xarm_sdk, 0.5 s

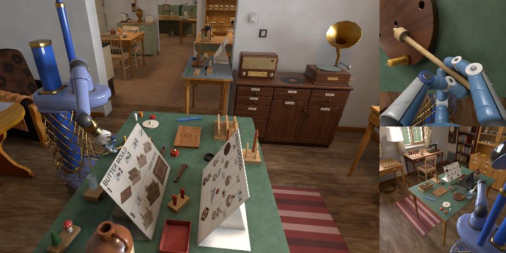R 434 -449 25, 39 31 -87, -67 -55 -50, 18, tips 0 29 102, 11 4 147, -10 4 147. Base. Camera 943 -1521 801, -7 87 -49, 100 9 1
arm.set_servo_cartesian([434.4, -449.5, 24.5, -150.0, -0.3, -51.1])
arm.set_gripper_position(110)
arm.move_thumb(0.0, 28.6, 102.5)
arm.move_index(11.0, 4.4, 147.2)
arm.move_middle(-10.5, 3.8, 146.8)
base.move(0.0, 0.0, 0.0)

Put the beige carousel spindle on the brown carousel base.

arm.set_servo_cartesian([434.5, -449.9, 53.6, -150.0, -0.3, -51.1])
arm.set_gripper_position(16)
arm.move_thumb(0.0, 28.1, 101.4)
arm.move_index(2.5, 3.2, 143.9)
arm.move_middle(-2.5, 2.1, 143.2)
